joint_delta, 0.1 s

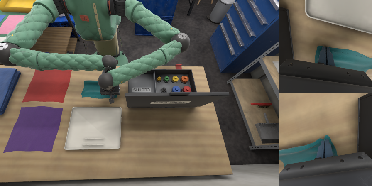R joints 97 12 -95 105 91 -85 97, 642 185 14, 6 0 -100, 8 100 0, 2. L joints 94 46 -93 109 95 -90 -118, 735 183 14, -5 0 -100, 0 -100 0, 2. Torso joints 441. Base. Camera 1092 320 825, -42 5 -91, 2 100 4

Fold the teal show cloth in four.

R499499499499500500500498 L499500499500499500500501 B500500500
